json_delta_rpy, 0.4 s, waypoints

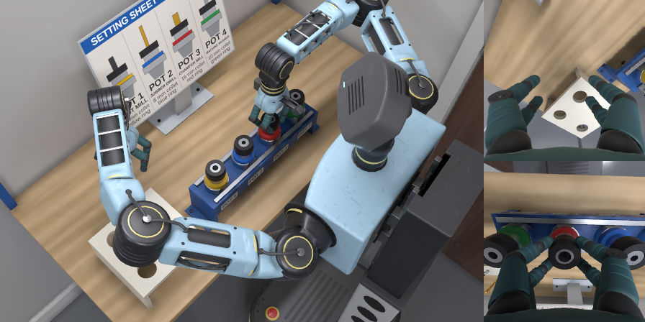R 349 -92 176, 0 0 -100, 5 100 0, 30, tips 19 -23 131, 19 23 131, -19 24 131, -19 -23 130. L 537 229 202, 0 0 -100, -83 -56 0, 70, tips 19 43 131, 19 -43 131, -19 -43 131, -19 43 131. Base. Camera -91 585 1301, 32 -41 -86, -78 -62 0

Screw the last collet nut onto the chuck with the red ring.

{"right": {"position": {"x": -0.3, "y": 0.7, "z": 0.7}, "rotation": {"roll": 0.4, "pitch": -0.1, "yaw": -60.0}, "grip": 0.14, "thumb": {"thumb_x": -0.8, "thumb_y": 10.8, "thumb_z": -2.9}, "index": {"index_x": 0.0, "index_y": -15.6, "index_z": -5.0}, "middle": {"middle_x": 0.0, "middle_y": -16.5, "middle_z": -5.0}, "ring": {"ring_x": 0.0, "ring_y": 14.7, "ring_z": -4.9}}, "left": {"position": {"x": 0.0, "y": 0.7, "z": -0.1}, "rotation": {"roll": 0.1, "pitch": 0.0, "yaw": -0.5}, "thumb": {"thumb_x": -0.2, "thumb_y": 1.0, "thumb_z": -0.1}, "index": {"index_x": 0.0, "index_y": 0.2, "index_z": 0.0}, "middle": {"middle_x": 0.0, "middle_y": -1.2, "middle_z": -0.1}, "ring": {"ring_x": 0.0, "ring_y": 0.5, "ring_z": 0.1}}, "base": {"forward": 0.6, "left": -0.1, "turn_left": 0.0}}
